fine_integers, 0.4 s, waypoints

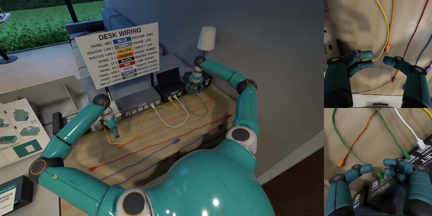R 579 -392 83, 0 3 -100, 68 73 2, 22, tips 0 -20 130, 12 18 131, -12 19 131. L 519 196 88, -1 -1 -100, -100 -2 1, 20, tips 0 19 129, 12 -18 130, -12 -18 131. Base. Camera -7 190 754, 61 -33 -72, -50 -87 -1
57866,-39204,8277,-11399,-29182,-460,2154,0,-2009,12952,1152,1842,13080,-1151,1868,13109,51856,19607,8806,22380,-21879,11,2030,0,1942,12945,1151,-1805,13049,-1151,-1791,13063,0,0,0

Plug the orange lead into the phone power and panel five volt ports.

57415,-39223,8605,-11422,-29239,-499,2164,0,-2002,12953,1152,1922,13065,-1151,1879,13101,51417,19643,9106,22408,-21915,82,2053,0,1874,13009,1152,-1799,13068,-1152,-1817,13076,-7428,0,-1
